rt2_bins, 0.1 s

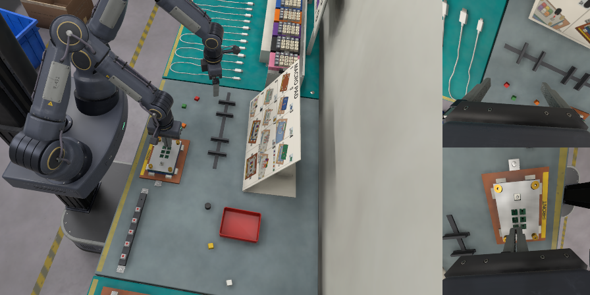R 356 26 866, 0 0 -100, -100 0 0, 3. L 477 299 927, 1 0 -100, 34 -94 1, 110. Base. Camera 636 -608 1912, -7 53 -85, 99 16 2

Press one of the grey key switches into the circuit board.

0 128 128 124 128 128 128 255 128 128 128 128 128 128 1 128 128 128
